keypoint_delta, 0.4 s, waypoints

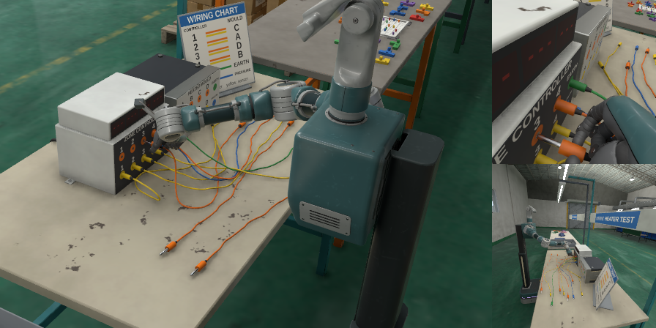R -189 1000 1664, -41 89 20, 40 -3 92, 2, tips 18 34 105, 18 58 108, 7 44 63, -10 42 56, -22 41 51. Base. Camera 1948, 4 53 85, 100 -7 0

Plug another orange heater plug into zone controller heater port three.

R496499501502500505498500496t501512495i503487492m500500500r500500500l500500500 B500500500
